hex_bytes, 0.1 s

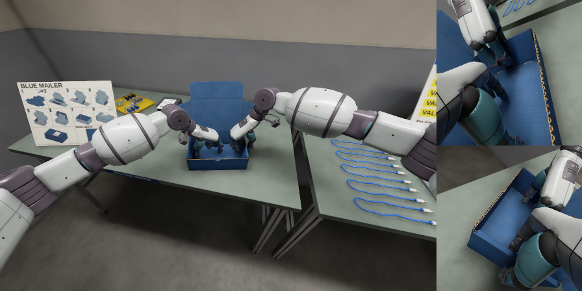R 116 538 528, 20 98 3, -98 20 -5, 11, tips 21 37 153, 23 80 155, 8 57 101. L -41 561 521, 0 100 0, -92 0 -39, 51, tips 22 -10 153, 22 -109 155, 8 -54 92. Base. Camera 583, 0 70 72, 100 0 0

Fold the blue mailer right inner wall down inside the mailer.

8117E88777E68147FBE7E8008008008008008008037F37DF80380D84F7CD7EE80090E800800800800800800800800800800800800
